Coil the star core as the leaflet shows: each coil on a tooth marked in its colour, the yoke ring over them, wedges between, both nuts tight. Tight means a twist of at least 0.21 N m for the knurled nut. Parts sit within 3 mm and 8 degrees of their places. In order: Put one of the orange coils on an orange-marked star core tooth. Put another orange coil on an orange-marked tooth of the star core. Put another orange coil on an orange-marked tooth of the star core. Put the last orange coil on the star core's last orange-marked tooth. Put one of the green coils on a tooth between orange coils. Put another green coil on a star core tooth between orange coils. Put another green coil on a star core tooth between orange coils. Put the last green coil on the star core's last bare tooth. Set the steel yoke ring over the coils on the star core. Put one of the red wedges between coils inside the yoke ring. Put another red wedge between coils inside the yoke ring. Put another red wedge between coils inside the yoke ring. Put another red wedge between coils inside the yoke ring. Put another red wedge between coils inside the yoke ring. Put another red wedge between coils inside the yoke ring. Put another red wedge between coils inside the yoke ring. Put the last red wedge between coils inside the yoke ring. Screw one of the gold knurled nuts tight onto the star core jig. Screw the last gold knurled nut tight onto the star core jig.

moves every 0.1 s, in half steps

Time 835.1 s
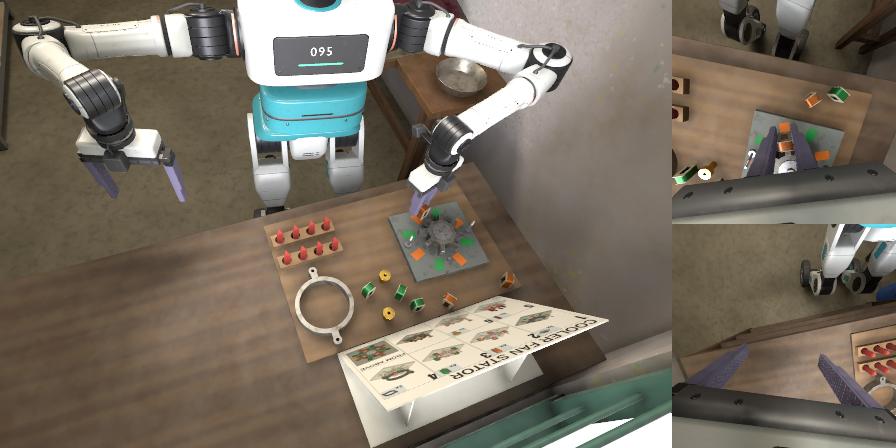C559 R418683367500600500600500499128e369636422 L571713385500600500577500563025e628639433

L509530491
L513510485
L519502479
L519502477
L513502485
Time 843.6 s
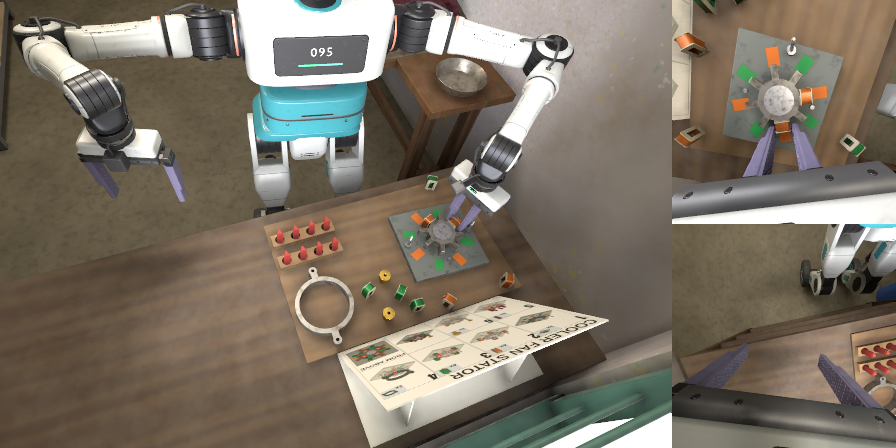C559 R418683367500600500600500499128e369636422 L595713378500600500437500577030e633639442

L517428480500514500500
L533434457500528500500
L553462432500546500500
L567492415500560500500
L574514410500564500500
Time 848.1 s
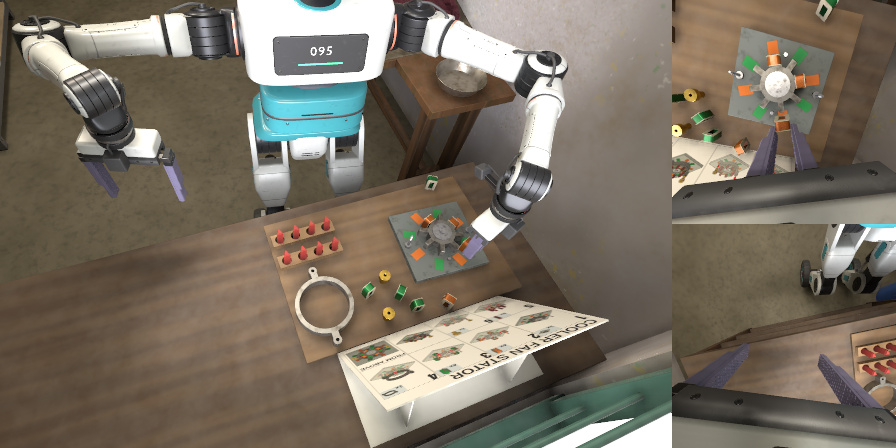C559 R417683367500600500600500499128e369636422 L598705353500600500577500564025e622637424

L500556500
L500548503
L493528510
L487510515
L482500522
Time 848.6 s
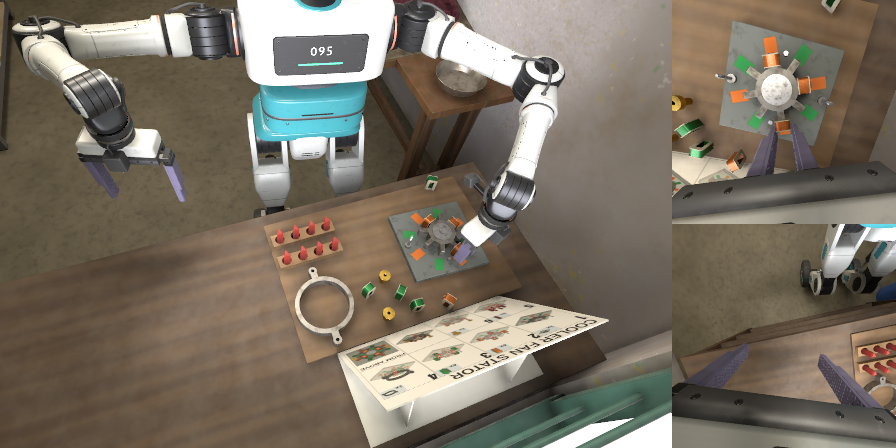C559 R418683367500600500600500499128e369636422 L596715354500600500578500563025e623641424

L481500523
L488500514
L497500505
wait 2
L499500502500500500510
L499500502500500500505
hold
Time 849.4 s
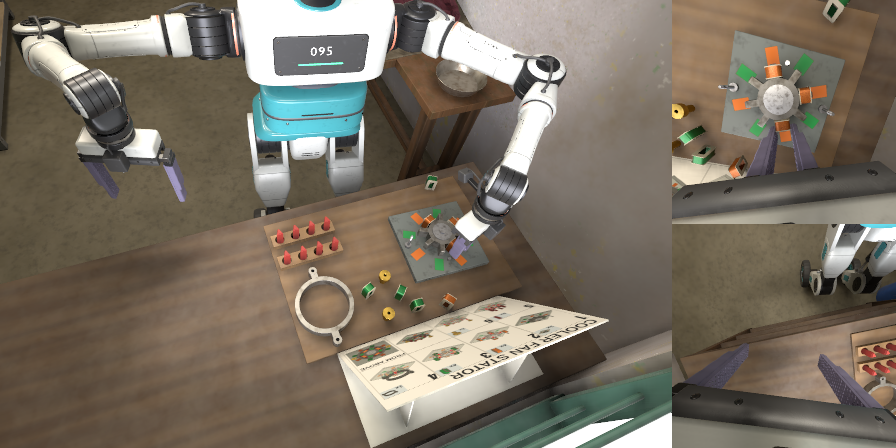C559 R418683367500600500600500499128e369636422 L593715357500600499578500563025e624641426

hold
hold
hold
hold
hold
L501472498500494500500
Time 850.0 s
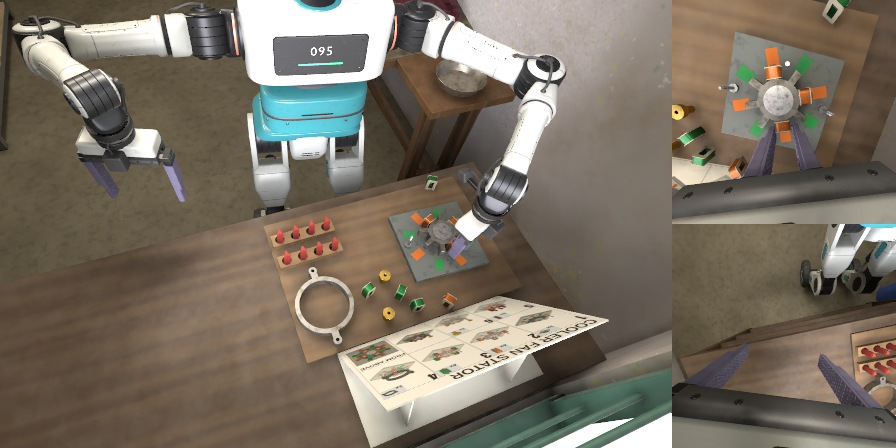C559 R417683367500600500600500499128e369636422 L593715358500600500578500563030e624641426

L501446496500484500506e497472498
L496450488500450500500
L494470484501416498500
L494486481501402498500
L495494479500400500500
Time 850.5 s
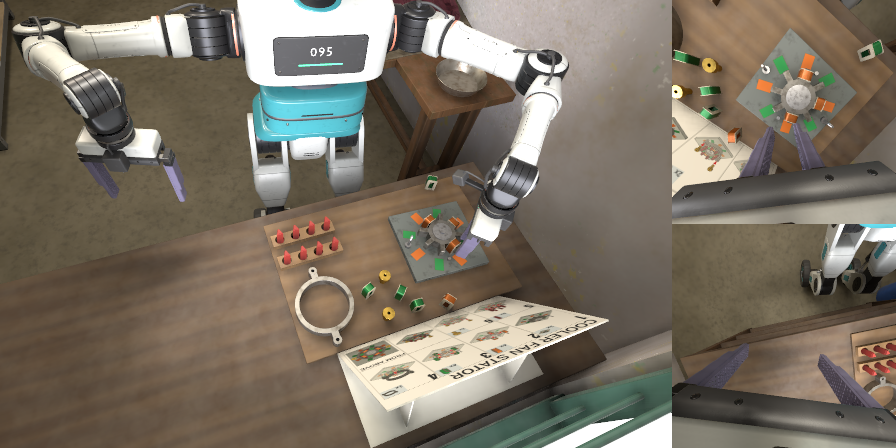C559 R417683367500600500600500499128e369636422 L593705354501600500533500595036e622636423

L493498478500398500500
L493500478500398500500e484490481
L495502479500398500500e488494486
L495500479498398499500e488496486
L494502481498400499500
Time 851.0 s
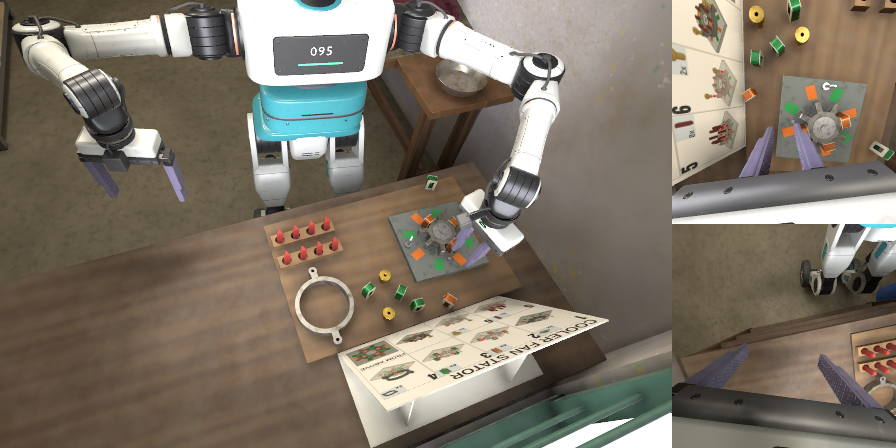C559 R418683367500600500600500499128e369636422 L591705349500600500440500580036e618635419

L495502479500400500500
L495502479500398500500
L495504479501398498500
L494506481501398498500
L494506481498398499500
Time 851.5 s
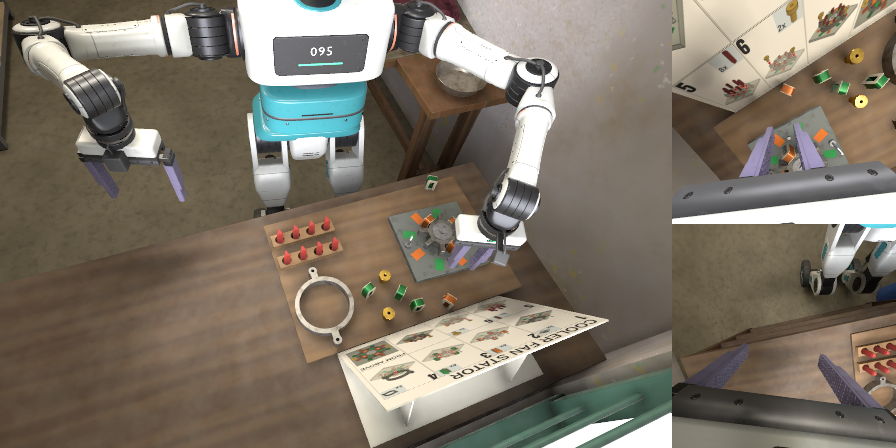C559 R417683367500600500600500499128e369636422 L590706344500600501400500507036e613635414

L495506479498398499500
L497506480501398498500e480494483
L494506481501400498500
L494504481498400499500
L496508482498398499500
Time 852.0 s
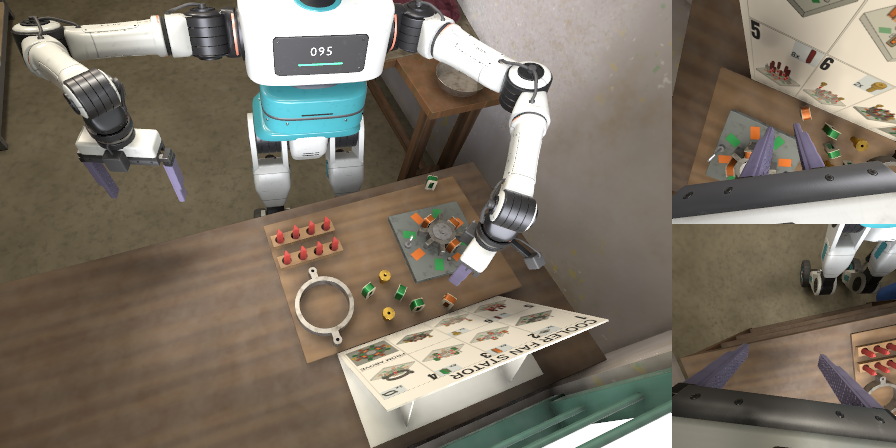C559 R417683367500600500600500499128e369636422 L588707338500600500438500422036e609635410

L495508479500398500500
L495508479500398500500
L494508481501398498500
L494506481501400498500
L496506482500400500500
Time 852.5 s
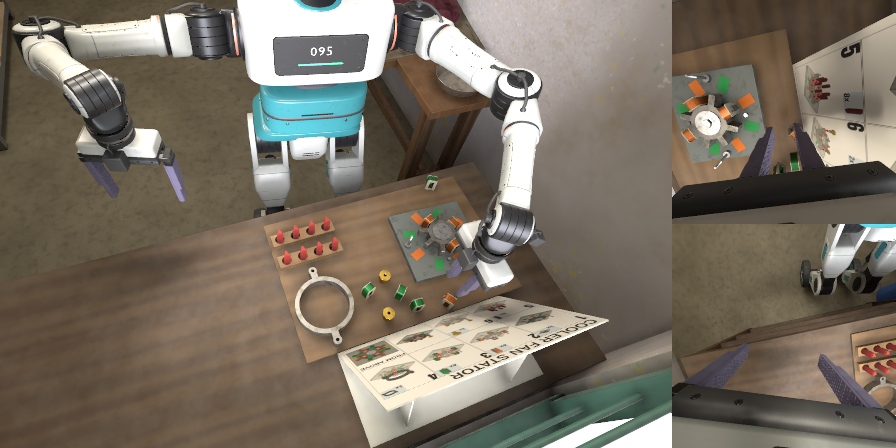C559 R418683367500600500600500499128e369636422 L587709333500600500529500404036e603636405

L497506483498406499500
L497506483500418500500
L497504490500450500500
hold
L500500500
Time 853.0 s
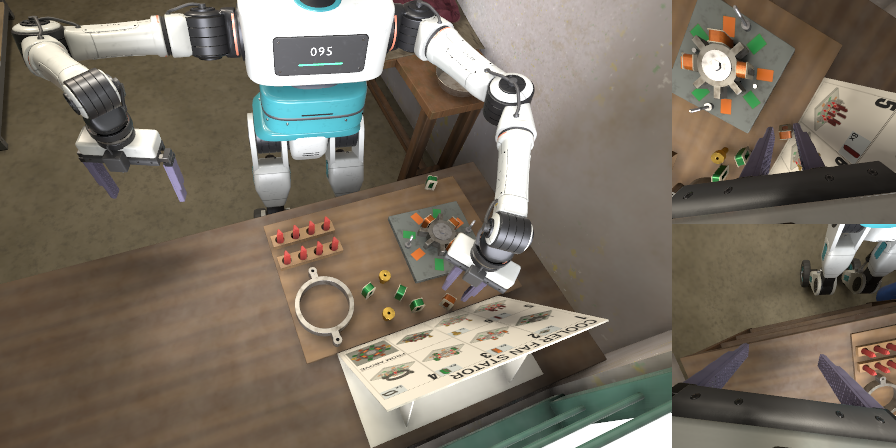C559 R417683367500600500600500499128e369636422 L586711329500600500583500444036e599637403

hold
L501502498
L500520500500502500500
L500538500500504500500
L500544500
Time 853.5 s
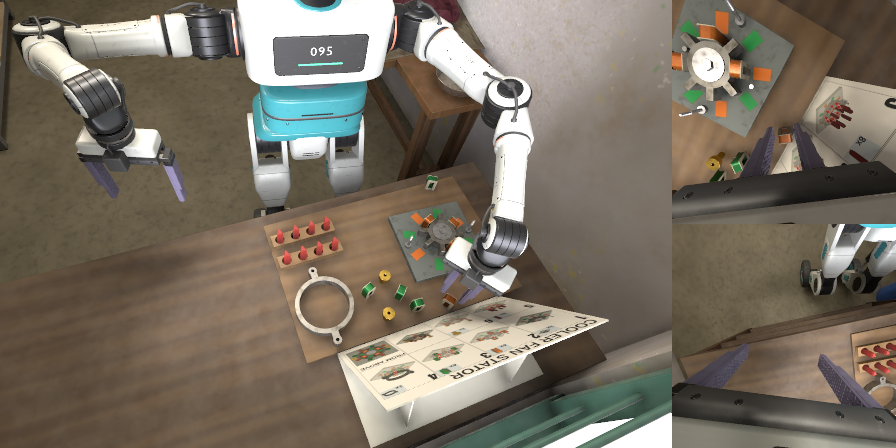C559 R417683367500600500600500499128e369636422 L586716329500600500582500443036e599639403

L501538498
L500522500
L500506500
hold
L500500500500500500464
L500500500
hold
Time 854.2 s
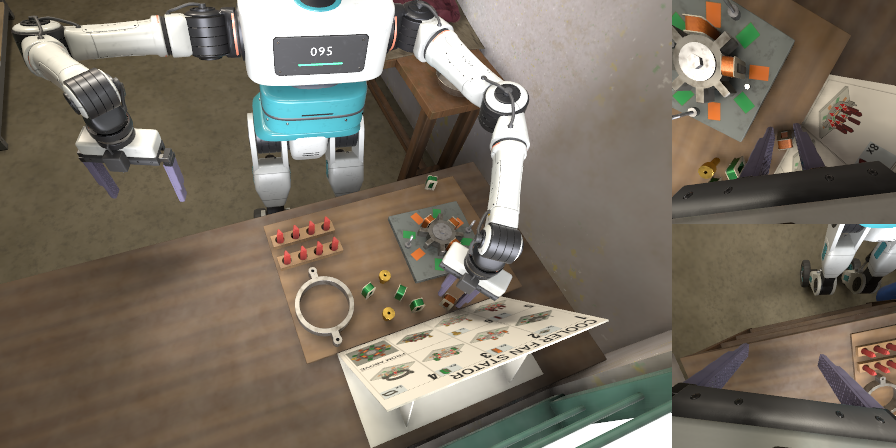C559 R417683367500600500600500499128e369636422 L586720329500600500582500443036e599642402

hold
hold
hold
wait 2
L499470502500506500500
L498444503500516500500
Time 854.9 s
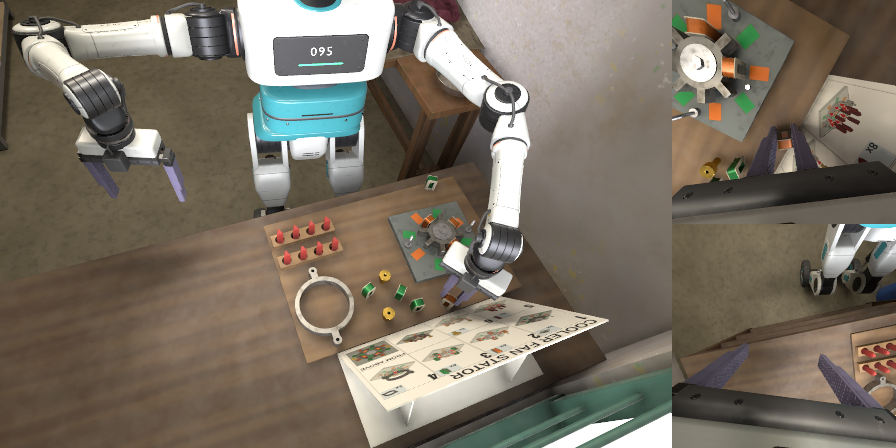C559 R418683367500600500600500499128e369636422 L586718329500600500581500441025e599640403

L491444513500548500500
L485462521500580500500e518474513
L483474524500594500500e520480514
L483482527502598501500e518488513
L482486526502598501500e517490514
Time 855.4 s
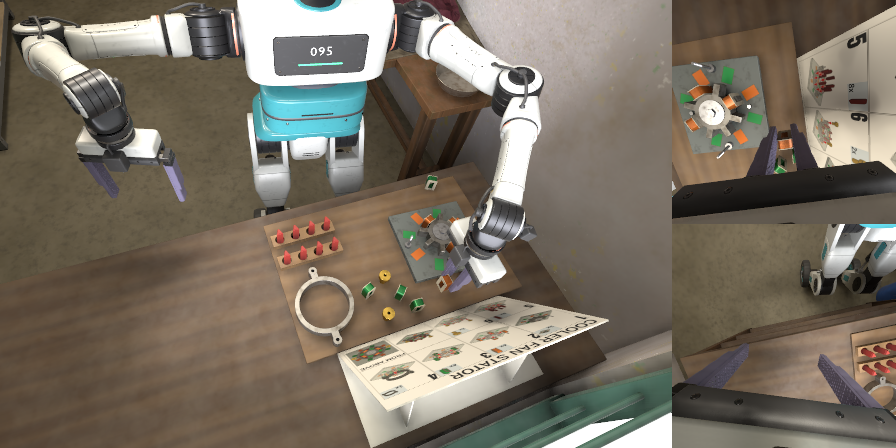C559 R417683367500600500600500499128e369636422 L582708335500600500523500403025e604634406

L482488526500598500500
L482488526499598502500
L483488527502598501500
L482488526502600501500
L482488526502600501500
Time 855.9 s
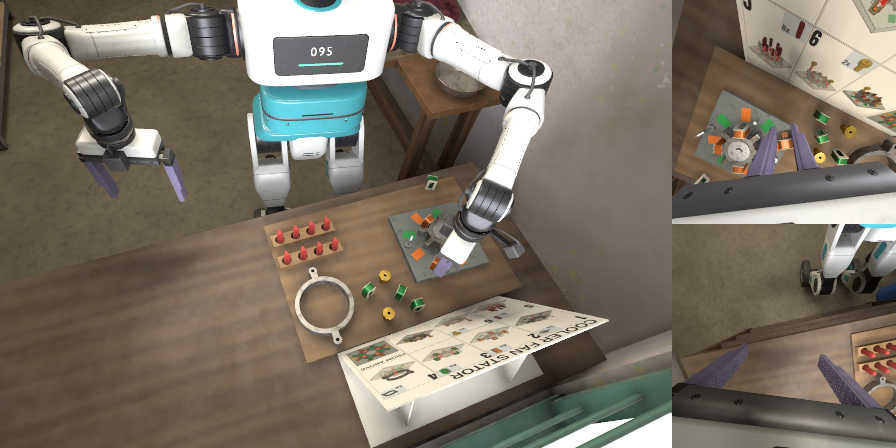C559 R418683367500600500600500499128e369636422 L577704342500600500435500424025e609633410

L483488527500598500500
L483488524499598502500
L482488526500598503500
L482490526502598501500e507492507
L483490527502598501500
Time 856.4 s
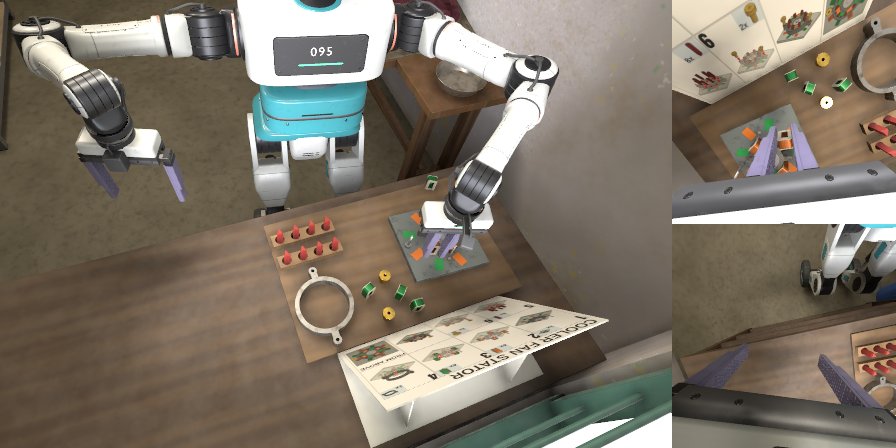C559 R418683367500600500600500499128e369636422 L573702348500600500400500499025e612632413

L480490528502598501500
L482494526500596500500
L485498524500588500500
L490498515502554501500
L497500505502518501500
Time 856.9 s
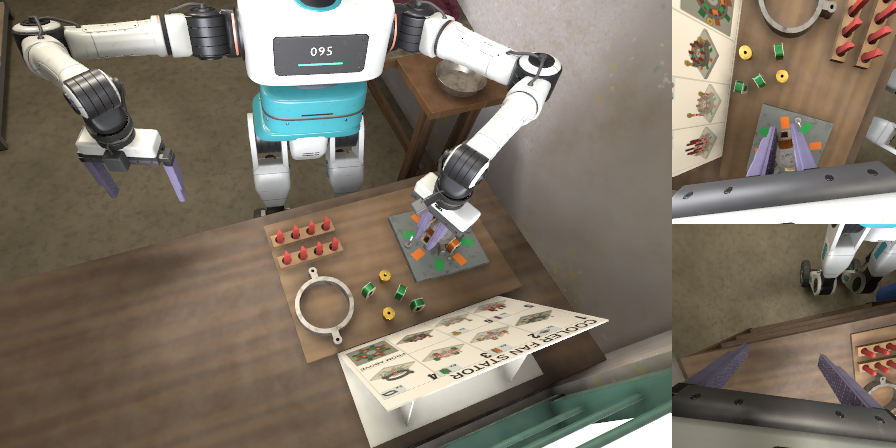C559 R418683367500600500600500499128e369636422 L568700355500600500435500576025e614632415

hold
L500500500
hold
hold
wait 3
L499520502
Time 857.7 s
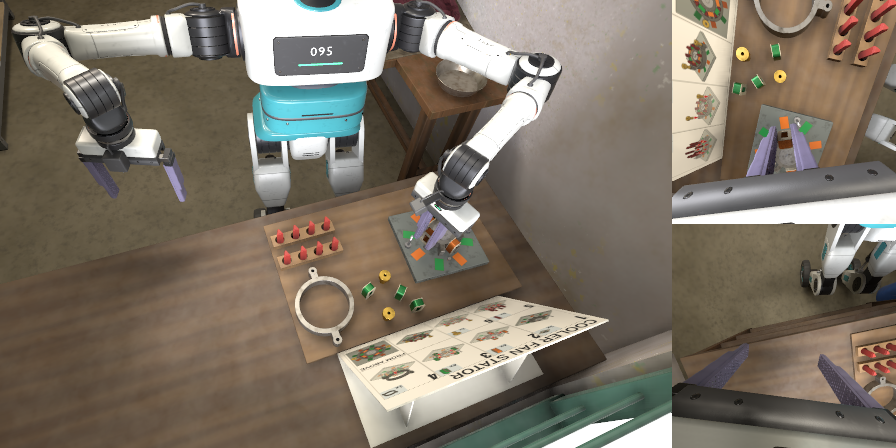C559 R417683367500600500600500499128e369636422 L568700355500600500436500577025e614632415

L499540502
L500552500500498500500
L500552500
L500548500
L502540501
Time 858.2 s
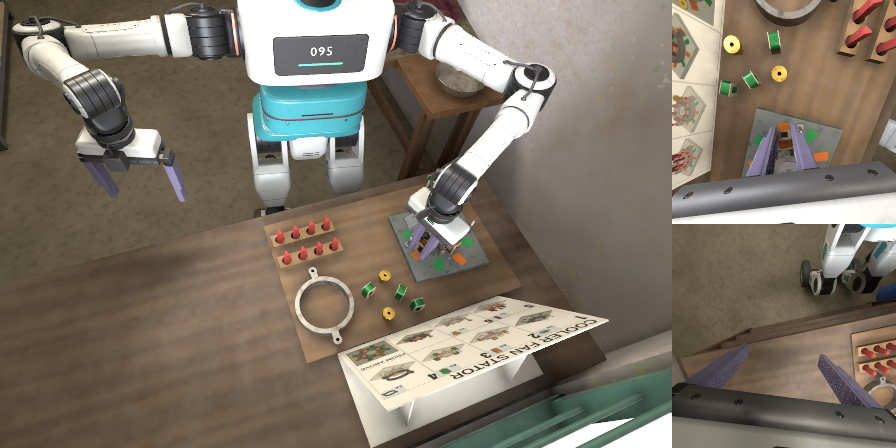C559 R417683367500600500600500499128e369636422 L568714356500600501435500576025e614638414

L510524507
L517508514
L521500519
L522498521e519494521
L515498513e511492513
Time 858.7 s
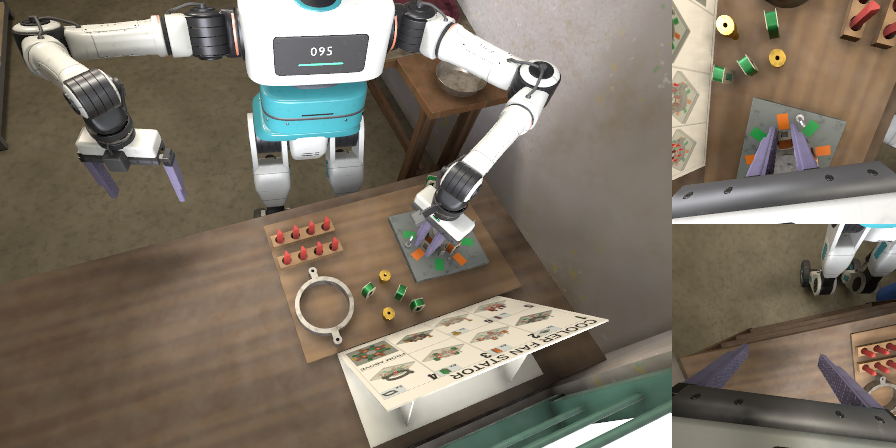C559 R418683367500600500600500499128e369636422 L573716359500600500435500576025e618639418

hold
hold
hold
L499500502500500500510
L499500502500500500505
hold
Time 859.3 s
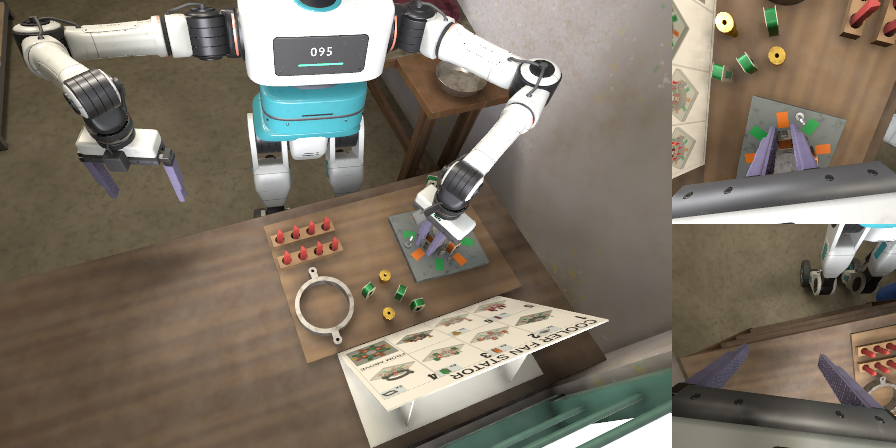C559 R418683367500600500600500499128e369636422 L573716360500600500435500576025e618638419

hold
hold
hold
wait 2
L501468498
L496440495500494500506
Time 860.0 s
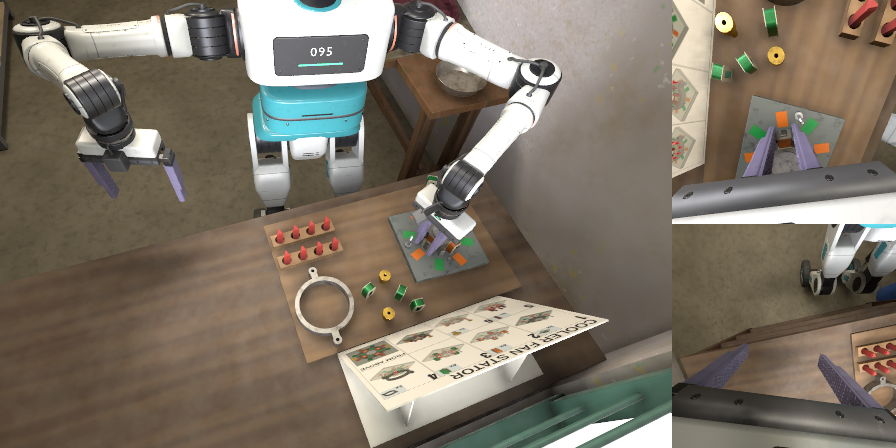C559 R418683367500600500600500499128e369636422 L573715360500600501435500576030e618638419

L476436478500468500500
L454452458500438500500
L438478442501416498500
L430502436501406498500
L430518433498402499500
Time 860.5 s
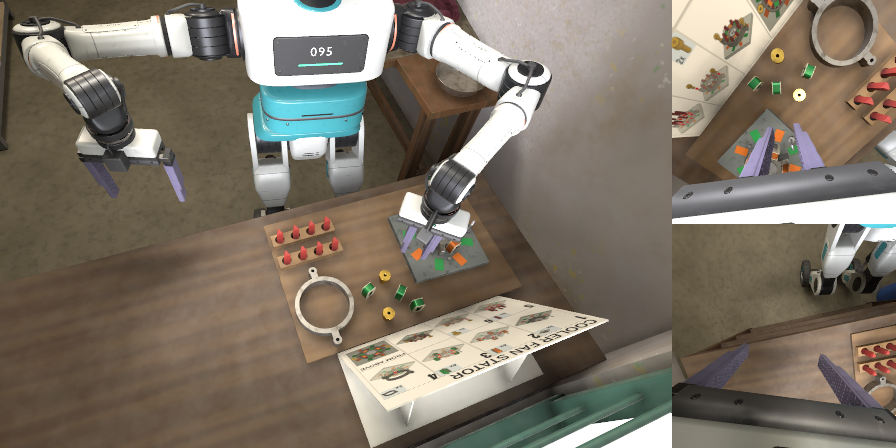C559 R417683367500600500600500499128e369636422 L560703348500600501404500526036e605633407

L431524434498400499500e415506447
L431526434498400499500e409508452
L432526437498404499500
L445522449498422499500
L461516462498444499500
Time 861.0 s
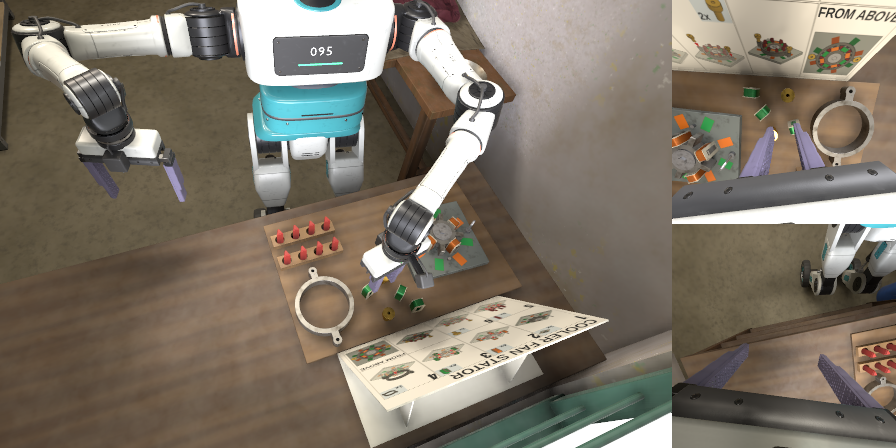C559 R417683367500600500600500499128e369636422 L542709331500600501418501442036e581637395

L481510479497470500500
L496504492497490500500
hold
hold
L499524502498506499500
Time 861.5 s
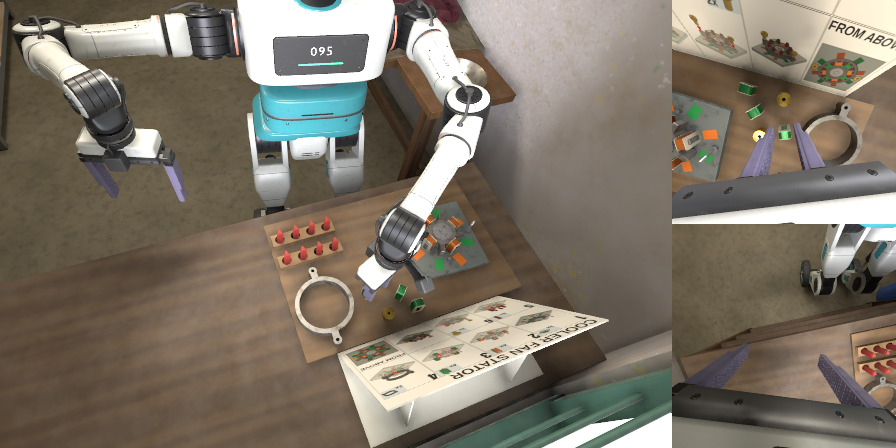C559 R418683367500600500600500499128e369636422 L540711329500600500427500432036e576638394

L499546502498510499500
L499554502
L500546500500502500500
L500528500
L500510500
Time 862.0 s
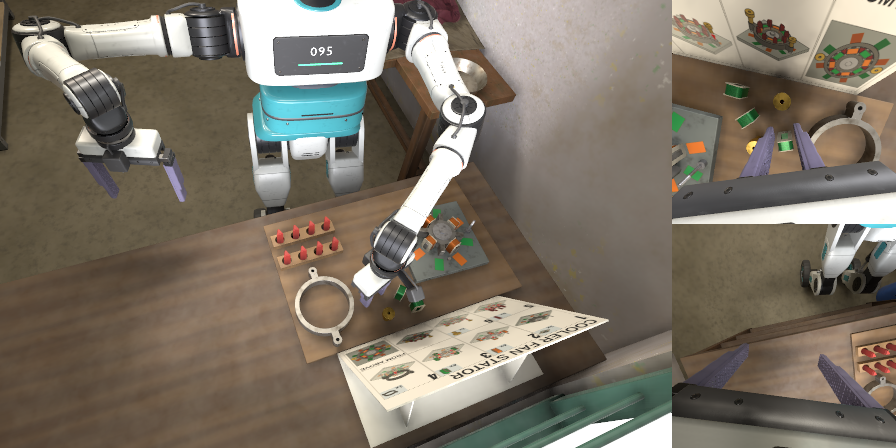C559 R417683367500600500600500499128e369636422 L540722329500600500424500435036e576644394

hold
hold
hold
L500498500500500500464
hold
L500500500
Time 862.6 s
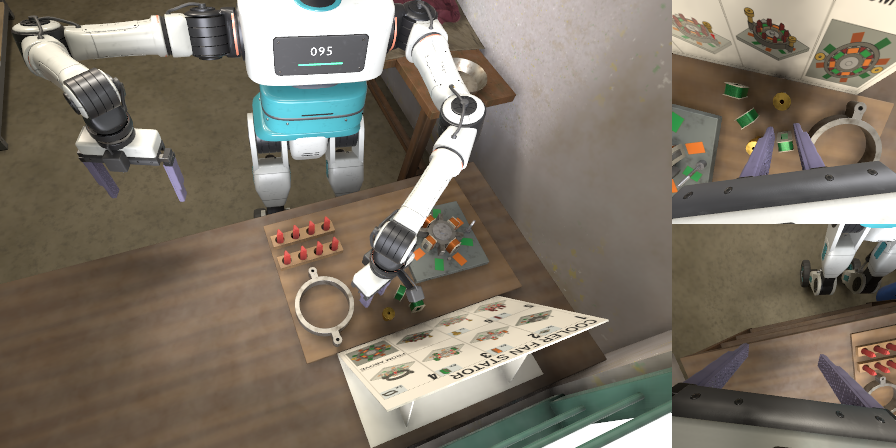C559 R417683367500600500600500499128e369636422 L540722329500600500424500435036e576644394

hold
hold
hold
hold
hold
L500470500
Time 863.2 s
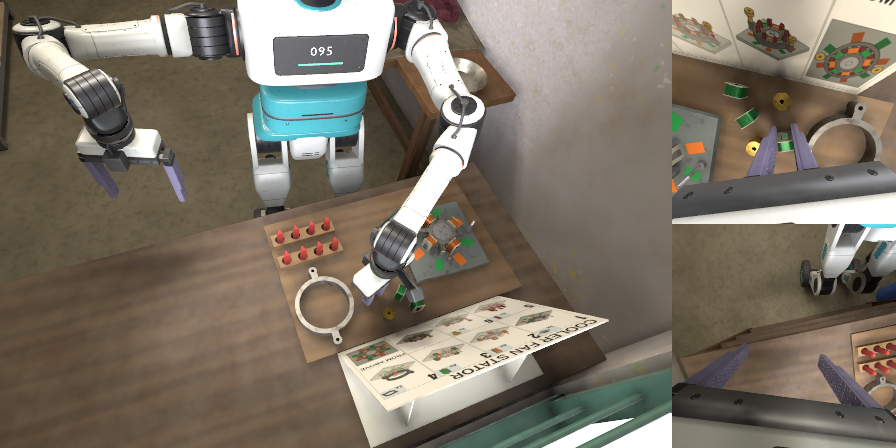C559 R417683367500600500600500499128e369636422 L540722329500600500424500435025e576644394

L500440503500504500500
L508428516500528500500
L519434533502556501500
L528452547502576501500
L532472555502590501500
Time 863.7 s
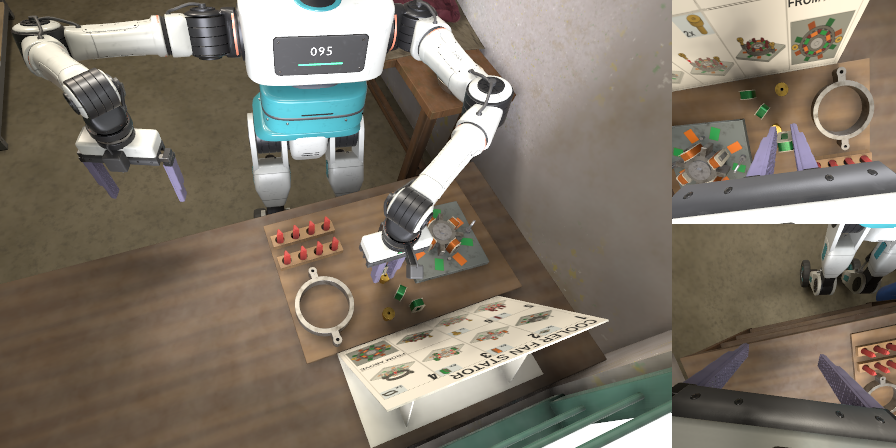C559 R417683367500600500600500499128e369636422 L543706336500600500406500467025e586635397

L533480558502596501500
L533482560502596501500
L533482560502596501500
L532482559502596501500
L533484558502596501500e551488539
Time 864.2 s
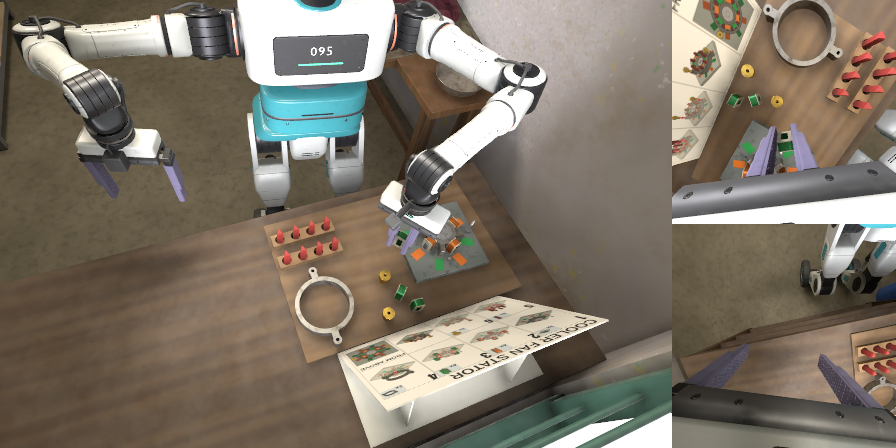C559 R418683367500600500600500499128e369636422 L552701352500600499417500555025e604632407

L534490559503596500500
L535498561503598500500
L533506560502596501500
L531510554502586501500
L525510545500572500500
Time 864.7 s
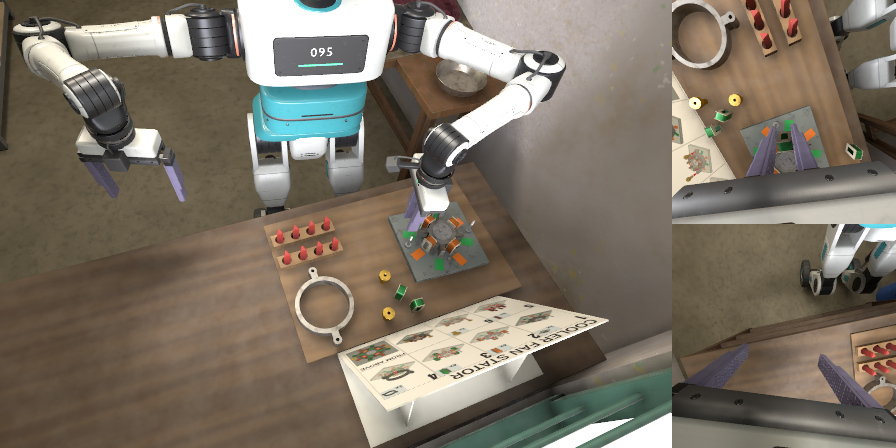C559 R418683367500600500600500499128e369636422 L561701368500600499491501600025e617633418

L513506526501542498500
L504502508503514500500
hold
hold
L500520500
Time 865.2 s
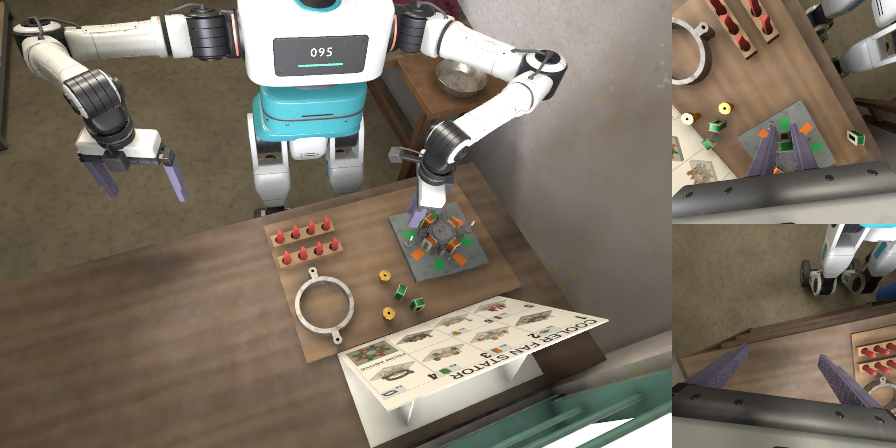C559 R417683367500600500600500499128e369636422 L563702371500600500510500600025e619634420

L500542500
L500552500
L500550500
L501546498e500516497
L503540500e502508501
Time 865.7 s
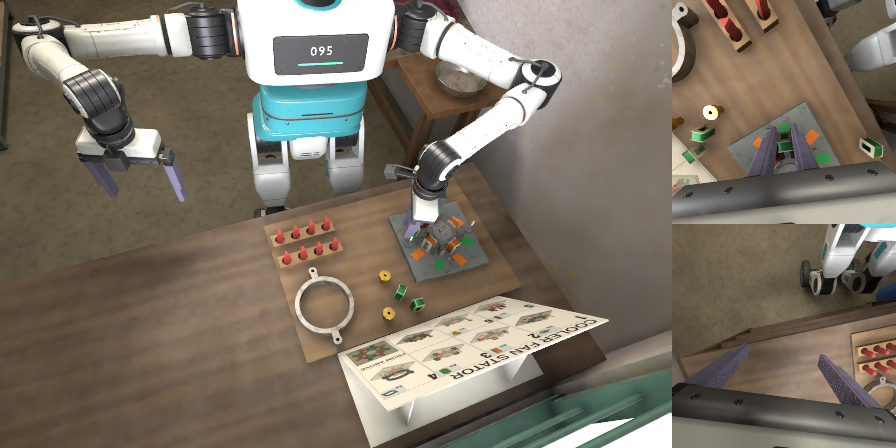C559 R417682367500600500600500499128e369636422 L563715371500600501509499600025e619640420

Re501500498 L510524500
L521508498
L530500496
L534500497
L518500498
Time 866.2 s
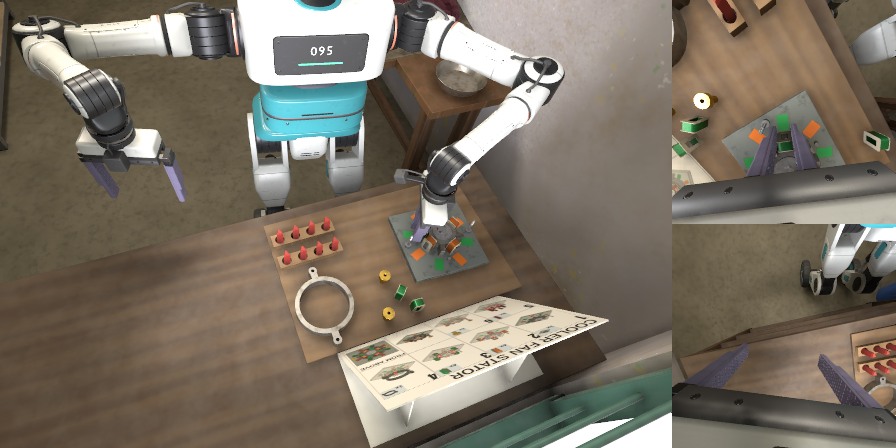C559 R418683367500600500600500499128e369636422 L569718370500600500509500600025e622640422

hold
L500500500
hold
L500500500500500500510
L500500500500500500505
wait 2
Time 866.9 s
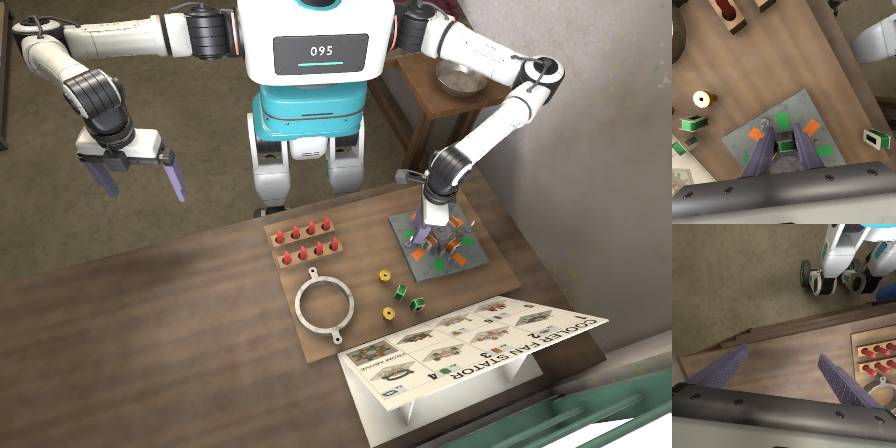C559 R417683367500600500600500499128e369636422 L570718370500600500509500600035e622640423

hold
hold
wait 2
L500468500
L498436496500500500506
L486428468500508500500
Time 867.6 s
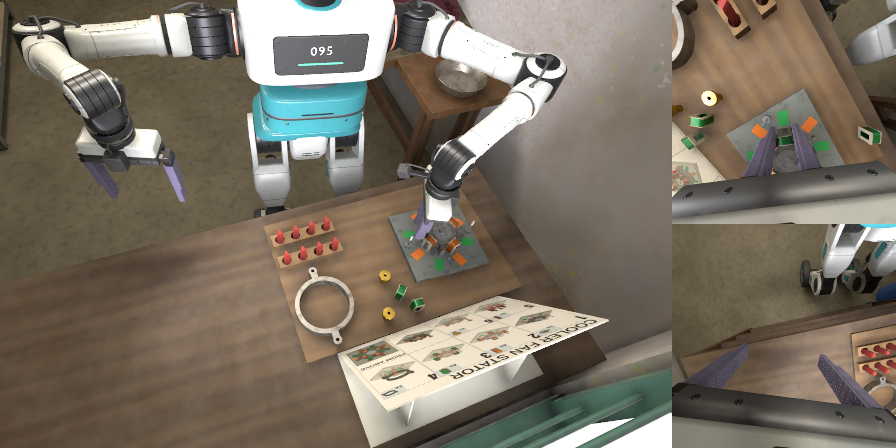C559 R418683367500600500600500499128e369636422 L569711370500600500509500600030e622637423

L472440436500516500500
L459470409500522500500
L450500394500528500500
L451524389498530499500
L454538396497528500500
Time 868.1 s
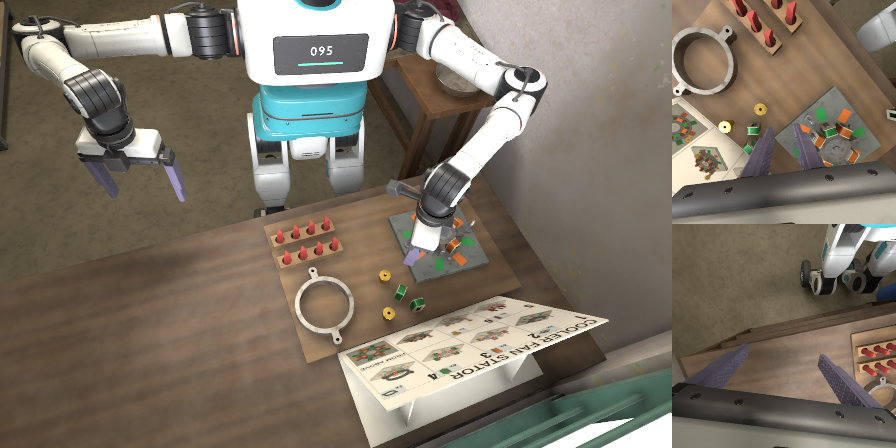C559 R417683367500600500600500499128e369636422 L559705346500600501531499595036e603636405

L463536417497522500500
L474526443497516500500
L489516470
L498506489
hold
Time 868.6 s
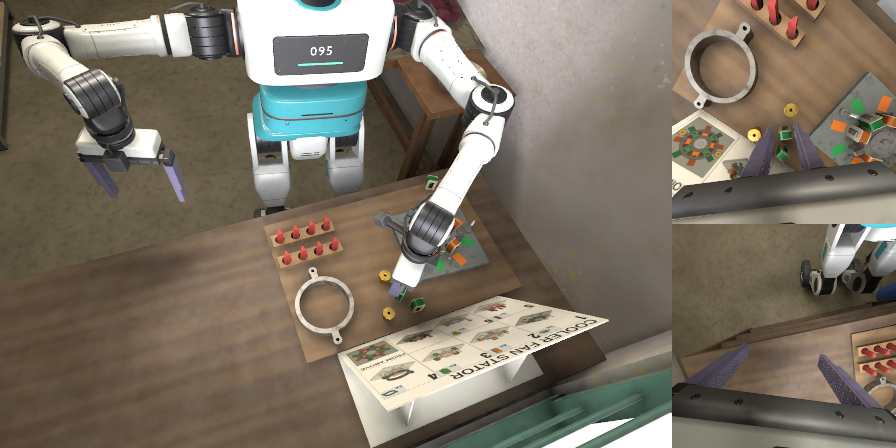C559 R417683367500600500600500499128e369636422 L553711333499600501542499591036e589640398

L500500500498500499500
L500504500
L502524501498502499500
L502546504500504500500
L502554504
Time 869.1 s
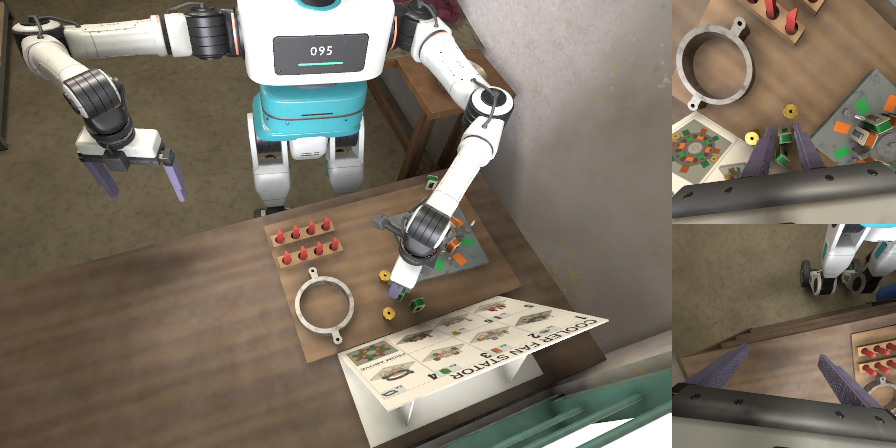C559 R417683367500600500600500499128e369636422 L553716333500600500544500590036e590642398

L502546501
L500528500
hold
hold
L500500500500500500464
hold
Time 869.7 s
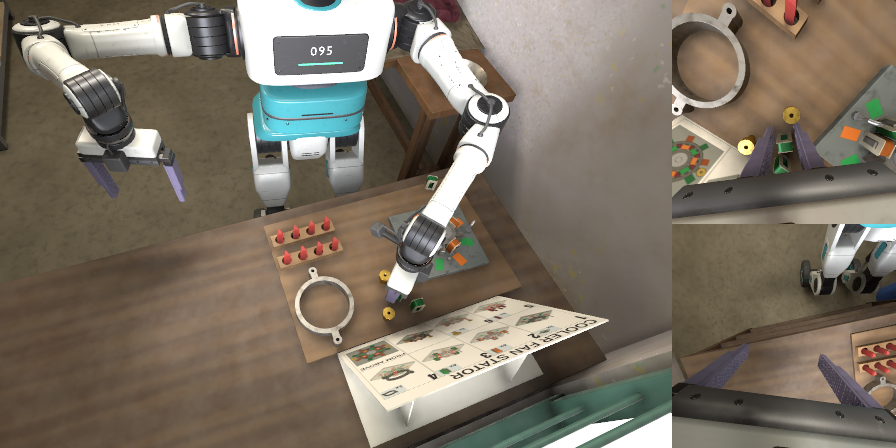C559 R417683367500600500600500499128e369636422 L553722333500600500544500590036e589646398

hold
hold
hold
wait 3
L500472500
L502444501500498500500
